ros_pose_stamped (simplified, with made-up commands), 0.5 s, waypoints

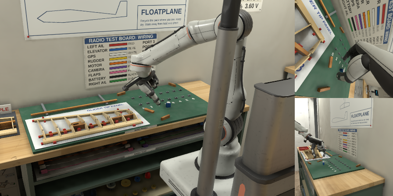R 517 31 81, -6 -55 -83, 100 -9 -1, 40, tips 21 25 177, 22 109 178, 9 62 105, -14 57 94, -30 55 84. Camera -654 720 669, 80 -45 -40, -47 -88 4
pose: {position: {x: 0.5169, y: 0.0311, z: 0.0806}, orientation: {x: 0.705, y: 0.646, z: -0.220, w: 0.191}}
gripper: {position: 0.0396}
thumb: {thumb_x: 0.0211, thumb_y: 0.0245, thumb_z: 0.1769}
index: {index_x: 0.0217, index_y: 0.1086, index_z: 0.1778}
middle: {middle_x: 0.0087, middle_y: 0.0622, middle_z: 0.1055}
ring: {ring_x: -0.0145, ring_y: 0.0571, ring_z: 0.0936}
little: {little_x: -0.0304, little_y: 0.0553, little_z: 0.0845}

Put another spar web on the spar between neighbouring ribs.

pose: {position: {x: 0.5153, y: 0.0564, z: 0.0668}, orientation: {x: 0.502, y: 0.745, z: -0.254, w: 0.359}}
thumb: {thumb_x: 0.0211, thumb_y: 0.0246, thumb_z: 0.1769}
index: {index_x: 0.0216, index_y: 0.1086, index_z: 0.1778}
middle: {middle_x: 0.0087, middle_y: 0.0622, middle_z: 0.1056}
ring: {ring_x: -0.0146, ring_y: 0.0572, ring_z: 0.0939}
little: {little_x: -0.0295, little_y: 0.0556, little_z: 0.0846}
